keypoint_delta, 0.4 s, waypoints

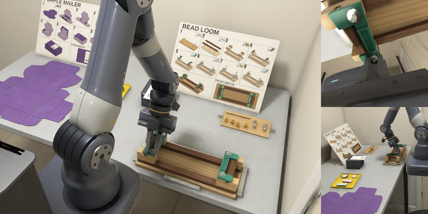R -13 700 635, -17 90 -41, 92 0 -39, 17. Base. Camera 789, 1 64 77, 100 -2 0

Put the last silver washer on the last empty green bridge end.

R500500499486501506514501495 B500500500
